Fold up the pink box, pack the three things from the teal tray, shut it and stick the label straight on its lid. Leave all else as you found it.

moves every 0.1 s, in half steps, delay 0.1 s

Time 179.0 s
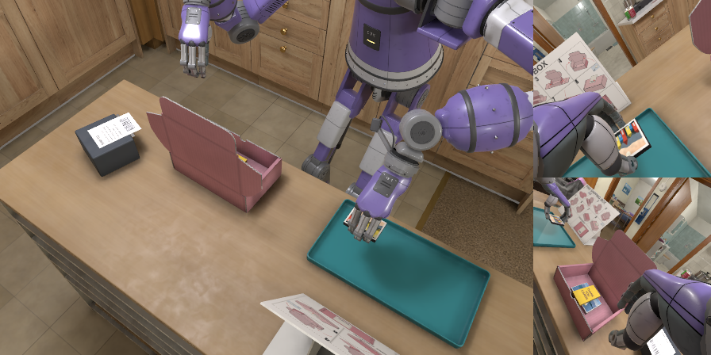C551 R459662464498599489489489401036t515521624i521573625m504572625r487573621e479675533 L546688372500600500561500579047t516484624i521422625m504422625r488423621e635618392

L417496575500498500500
L415496574e392496475
L414496572r499502500e384494483
L411496569e381500492
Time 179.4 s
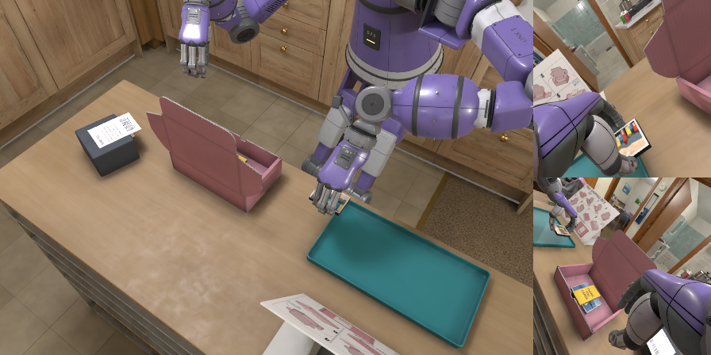C551 R459662464498599490489489401036t515521624i521573625m504572625r487573621e479675533 L529687387500600500560500580047t516484624i521422625m504422625r488423621e614618385

L409500568501498498500e377506502
L412498562500498500500e382504512
L407500563e383506519
L408500561e389508528
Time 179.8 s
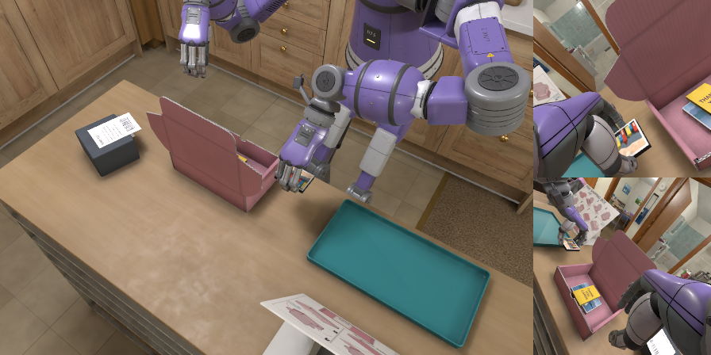C551 R459662464498599490489489401036t515521624i521573625m504572625r487573621e479675533 L510686401500600500559500580047t516484624i521422625m504422625r487423621e589618385

L408498561500498500500e394508536
L408498561e397508546
L409500559e403510550
L409506557e410512555
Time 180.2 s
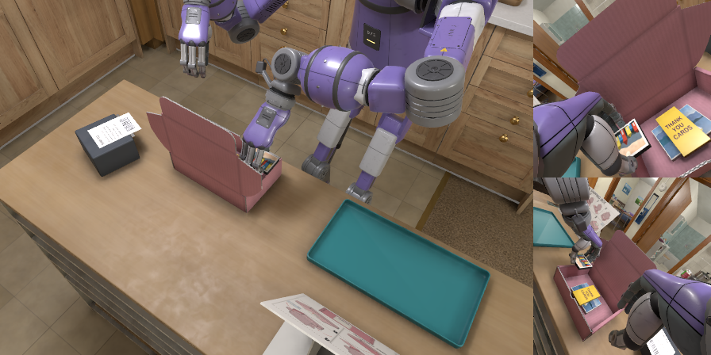C551 R459662464498599490489489401036t515521624i521573625m504572625r487573621e479675533 L490686414501600500558500581047t516484624i521422625m504422625r487423621e566620393

L419526548e425524555
L438550534499498502500t499483497e444536549
L464568516e467544535
L485570501e486540518
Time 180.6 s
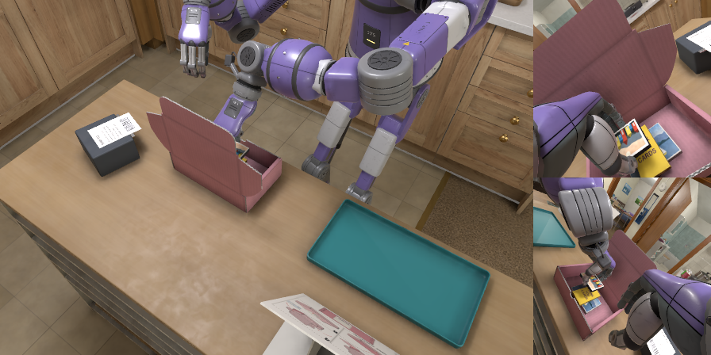C551 R459662464498599490489489401036t515521624i521573625m504572625r487573621e479675533 L474692424501600500558499581047t515484624i521422625m504422625r487423621e550625404

L498558495
L501540498
L501522498
hold
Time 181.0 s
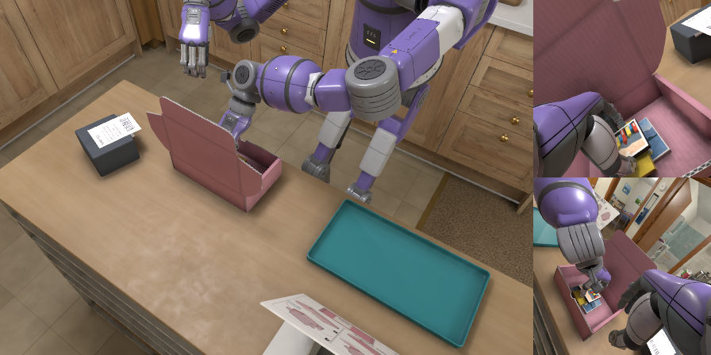C551 R459662464498599490489489401036t515521624i521573625m504572625r487573621e479675533 L472704425500600500558500582047t515484624i521422625m504422625r487423621e548632407

hold
hold
L500500500t500491499i500505499m500503499r500501500
Lt501500500i500500501m500501500r500501500
Lt500501500i500499500m500499500r500499500
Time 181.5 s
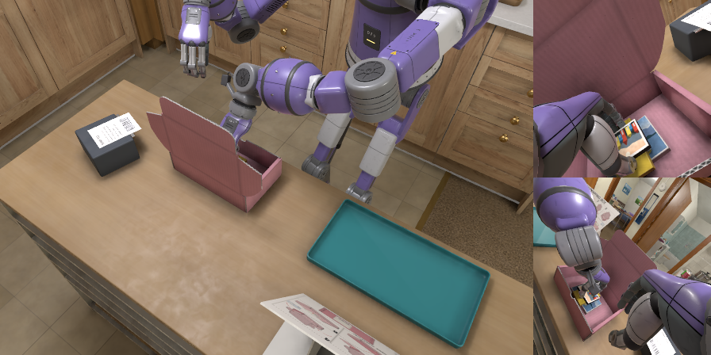C551 R459662464498599489489489401036t515521624i521573625m504572625r487573621e479675533 L472705424500600500558500582047t515484624i521422625m504422625r487423621e548632407

Lt500501500i500498500m500498500r500498500
Lt499501500i500498500m500497500r500497500
Lt500502500i500497500m500497500r500497500
Lt500507500i500493500m500493500r500492500
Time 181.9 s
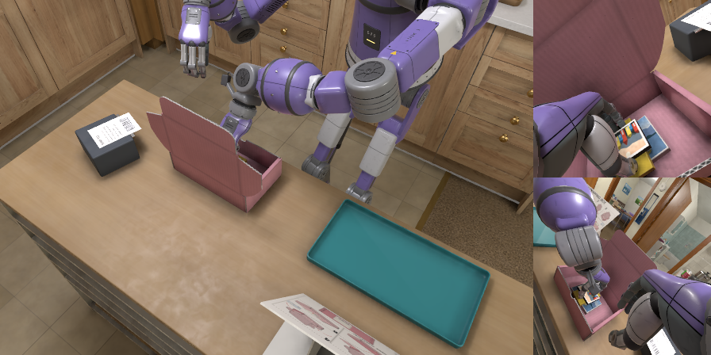C551 R459662464499599490489489401036t515521624i521573625m504572625r487573621e479675533 L472705425500600500558500582052t515487624i521419626m504419625r487421621e548632407

Li500494500
hold
Lr501498500
L502482501
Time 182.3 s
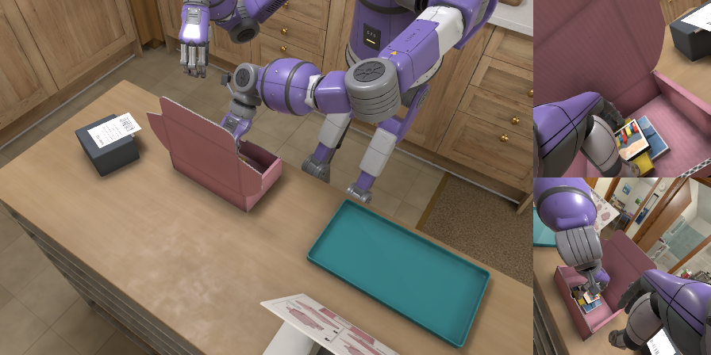C551 R459662464498599489489489401036t515521624i521573625m504572625r487573621e479675533 L472705425500600500558500582065t515493624i521413626m504413625r487413621e548632407

L501448503
L509420499500502500500t500493500i500505500m500506500r500506500e509450482
L519406495500506500500t500488500i500510500m500511500r500512500e522440472
L542410480499514502500t500488500i500511500m500512500r500512500e550442455
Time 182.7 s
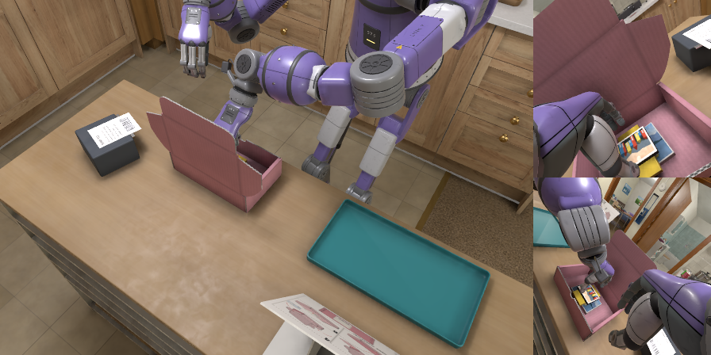C551 R459662464499599489489489401036t515521624i521573625m504572625r487573621e479675533 L473693425500600500559500581059t515490624i521416626m504416625r488416621e549627405

L568434464499524502500t500489500i500512500m500511500r500511500e582454437
L588454450499530502500t500499500i500502500m500501500r500505500e610462431
L596466447499532502500t500493499i500505499m500502499r500503500e625472437
L594466446499534504500t500498500i500503500m500503500e636474448
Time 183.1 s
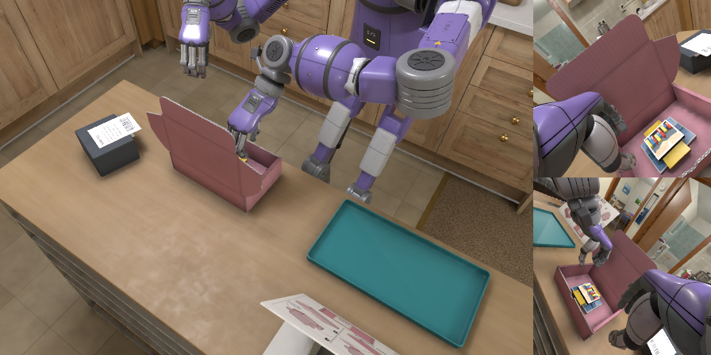C551 R459662464499599489489489401036t515521624i521573625m504572625r487573621e479675533 L488680417498600499572502569038t515480624i521427626m504426625r488429621e564617394

L593470448499534504500t500498500i500503500m500502500e642480461
L596466447499534504500t500492499i500506499m500504500e649482474
L596466447497534503500t500498500i500502500m500501500e654484489
L594470446497534501500t500501500i500499500e650490505
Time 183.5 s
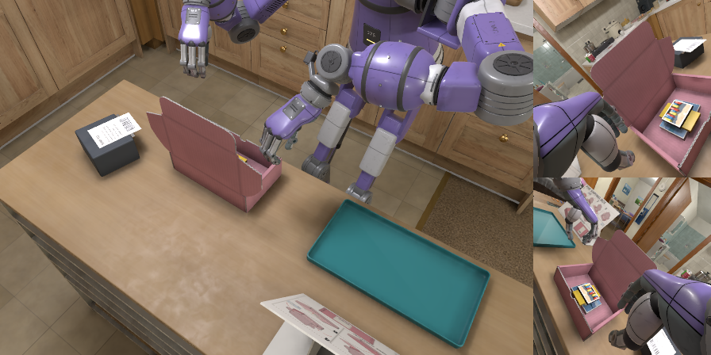C551 R459662464499599489489489401036t515521624i521573625m504572625r487573621e479675533 L507673406494600498587506550027t515473624i521433625m504430625r488429621e594612385

L592468446499532502500e645494520
L591470447499532502500e640500531
L591466447499532504500
L579474456499528504500
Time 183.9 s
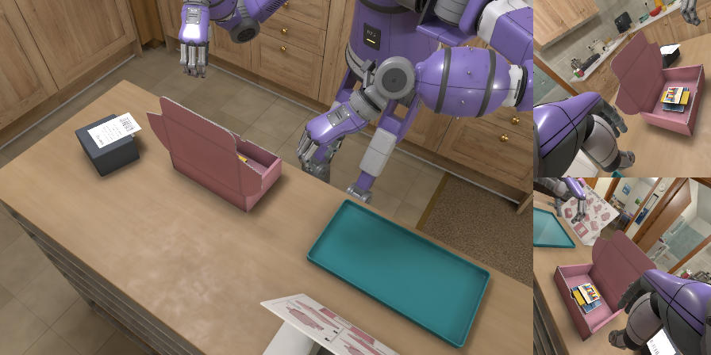C551 R459662464499599489489489401036t515521624i521573625m504572625r487573621e479675533 L527666395491600498596509527031t515476624i521430625m504430625r488429621e625611388

L556480466497522501500
L534488479498514499500
hold
L503500497
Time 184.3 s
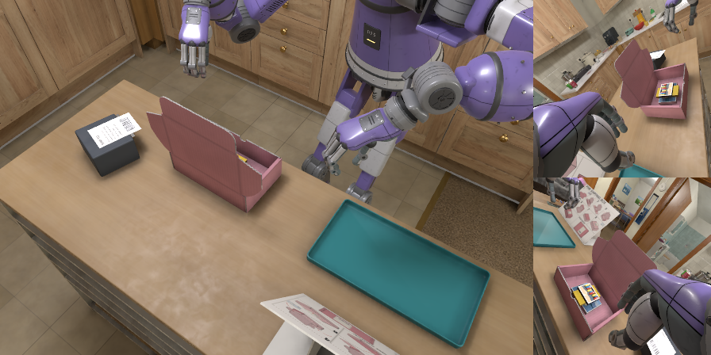C551 R459662464499599489489489401036t515521624i521573625m504572625r487573621e479675533 L537662389489599499598511514031t515476624i521430625m504430625r488429621e640613395

hold
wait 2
R500502500
R500508500e497506503 L498504499e499530497
R500516500e496514500 L499510497498502499500e498558495
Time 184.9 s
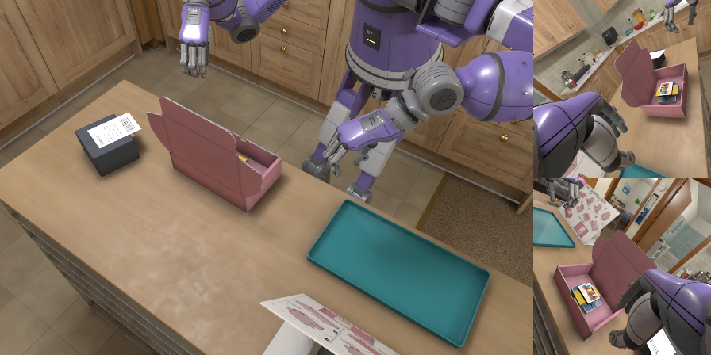C551 R459662464498599489489489401036t515521624i521573625m504572625r487573621e479675533 L537662388490599498598510514031t515476624i521430625m504430625r488429621e641613395

R500514500e496518494 L499508497497500501500e497576497
R500500500 L500504500499500502500e497564501
L502502501502498501500e499536502
L502502501
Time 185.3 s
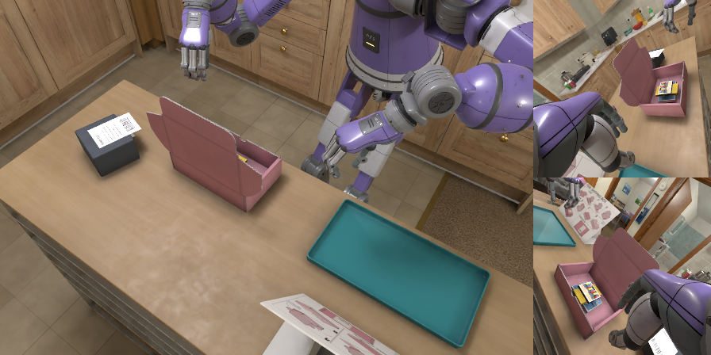C551 R459664464498599489489489401036t515521624i521573625m504572625r487573621e478678532 L537664389490599498598511514031t515476624i521430625m504430625r488429621e640626395

L500500500500500500500
hold
B500499501
B498495503
L500500500 B497489506
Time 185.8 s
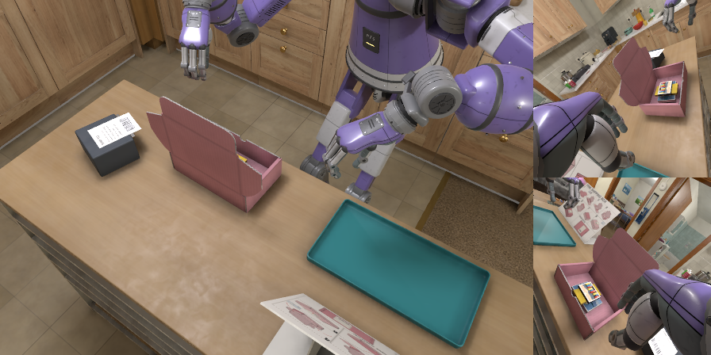C551 R459664464498599489489489401036t515521624i521573625m504572625r487573621e478678532 L537664388490599499598510514031t515476624i521430625m504430625r488429621e640627395

B495482509
B493476513
B491470516
B490467518
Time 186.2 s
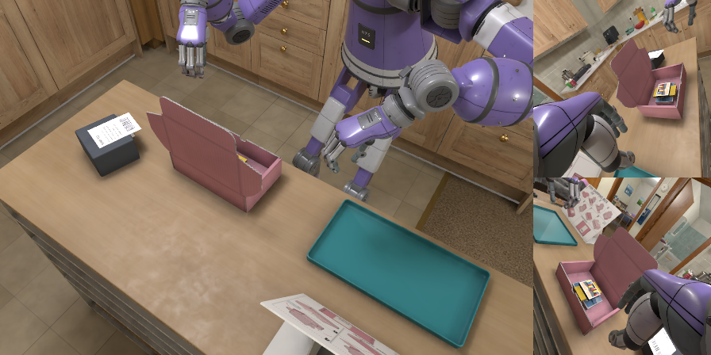C551 R457664467499599490491490401036t515521624i521573625m504572625r487573621e474678536 L537664393490599498598510517031t515476624i521430625m504430625r488429621e640627403

B490464520
B490463521
B490465520
B490466519
